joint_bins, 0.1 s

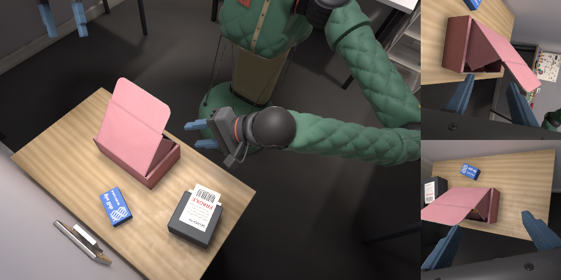R joints 96 55 -70 109 -84 79 41, 779 -217 342, 38 40 -84, 31 -91 -29, 88. L joints 72 57 -59 111 -73 58 52, 770 176 228, 25 -77 -59, -4 -61 79, 48. Torso joints 529. Base. Camera 1054 367 788, -45 -23 -86, -57 82 8

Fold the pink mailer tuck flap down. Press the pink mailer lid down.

125 118 131 113 144 133 114 204 121 124 134 120 149 128 121 111 128 128 128 128
